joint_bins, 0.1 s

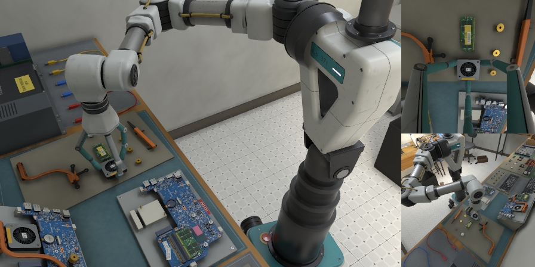R joints 86 45 -84 117 83 -93 -98, 555 -154 25, 0 0 -100, -98 20 0, 59, tips 0 -37 199, 32 20 199, -29 17 199. Torso joints 269. Base. Camera 492 487 694, -20 -71 -68, -96 28 0

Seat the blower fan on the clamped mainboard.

130 125 131 130 131 125 149 66 128 128 128 128 128 128 128 128 128 128 128 128 128
